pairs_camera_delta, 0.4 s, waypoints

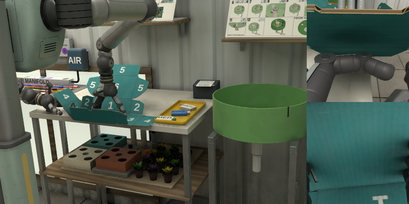R -199 52 1800, 5 96 28, -90 -8 43, 126, tips 0 -77 144, 23 74 146, 0 74 147, -23 74 147. L -391 24 1860, 91 22 -34, -40 34 -85, 126, tips 0 78 143, 23 21 99, 0 -81 139, -23 -80 144. Base. Camera 1371, -6 -96 -28

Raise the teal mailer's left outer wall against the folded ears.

R: position x=+1 y=+9 z=+1 rotation rx=-0.6 ry=+0.3 rz=-0.5 grip=-7 thumb thumb_x=+0 thumb_y=+4 thumb_z=+2 index index_x=+0 index_y=+0 index_z=+0 middle middle_x=+0 middle_y=-1 middle_z=+0 ring ring_x=+0 ring_y=-1 ring_z=+0 | L: position x=+0 y=+0 z=+1 thumb thumb_x=+0 thumb_y=+12 thumb_z=-6 index index_x=+0 index_y=+0 index_z=+0 middle middle_x=+0 middle_y=+6 middle_z=+5 ring ring_x=+0 ring_y=+6 ring_z=+2 | base forward=+0 left=+0 turn_left=+0.0
